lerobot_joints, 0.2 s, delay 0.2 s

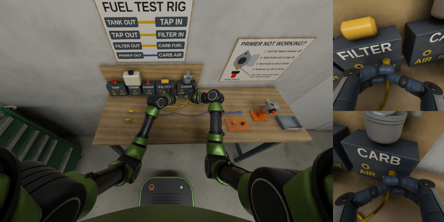R joints 5 13 100 48 -82 49, 690 -166 913, 82 13 -56, 28 -94 19, 0, tips 0 -4 128, 12 -1 128, -12 11 131. L joints -21 14 97 29 -59 70, 684 -21 913, 86 -4 -51, -17 -96 -21, 0, tips 0 4 126, 12 1 127, -12 -10 131. Torso joints 565. Base. Head 0 56. Camera 95 0 1559, 56 0 -83, 0 -100 0
{"right_j1.pos": 5.1, "right_j2.pos": 13.3, "right_j3.pos": 99.6, "right_j4.pos": 48.4, "right_j5.pos": -82.4, "right_j6.pos": 49.1, "right_grip.pos": 0, "right_thumb_x.pos": 0.0, "right_thumb_y.pos": -4.4, "right_thumb_z.pos": 127.6, "right_index_x.pos": 11.5, "right_index_y.pos": -0.6, "right_index_z.pos": 127.5, "right_middle_x.pos": -11.5, "right_middle_y.pos": 10.6, "right_middle_z.pos": 131.3, "left_j1.pos": -21.0, "left_j2.pos": 13.7, "left_j3.pos": 97.3, "left_j4.pos": 28.7, "left_j5.pos": -59.5, "left_j6.pos": 69.8, "left_grip.pos": 0, "left_thumb_x.pos": 0.0, "left_thumb_y.pos": 4.3, "left_thumb_z.pos": 126.3, "left_index_x.pos": 11.5, "left_index_y.pos": 1.4, "left_index_z.pos": 127.3, "left_middle_x.pos": -11.5, "left_middle_y.pos": -10.5, "left_middle_z.pos": 131.4, "t1.pos": 564.6, "forward.pos": 0.0, "left.pos": 0.0, "turn_left.pos": 0.0, "pan.pos": 0.1, "tilt.pos": 56.1}

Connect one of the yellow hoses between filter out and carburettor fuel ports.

{"right_j1.pos": 5.2, "right_j2.pos": 12.6, "right_j3.pos": 100.8, "right_j4.pos": 48.5, "right_j5.pos": -82.4, "right_j6.pos": 48.8, "right_grip.pos": 0, "right_thumb_x.pos": 0.0, "right_thumb_y.pos": 12.2, "right_thumb_z.pos": 114.4, "right_index_x.pos": 11.5, "right_index_y.pos": -8.3, "right_index_z.pos": 121.8, "right_middle_x.pos": -11.5, "right_middle_y.pos": -8.0, "right_middle_z.pos": 120.8, "left_j1.pos": -21.2, "left_j2.pos": 13.4, "left_j3.pos": 98.0, "left_j4.pos": 28.2, "left_j5.pos": -59.1, "left_j6.pos": 70.0, "left_grip.pos": 0, "left_thumb_x.pos": 0.0, "left_thumb_y.pos": -11.6, "left_thumb_z.pos": 114.2, "left_index_x.pos": 11.5, "left_index_y.pos": 9.7, "left_index_z.pos": 121.2, "left_middle_x.pos": -11.5, "left_middle_y.pos": 8.9, "left_middle_z.pos": 120.3, "t1.pos": 564.5, "forward.pos": 1.0, "left.pos": 0.0, "turn_left.pos": 0.0, "pan.pos": 0.1, "tilt.pos": 56.1}
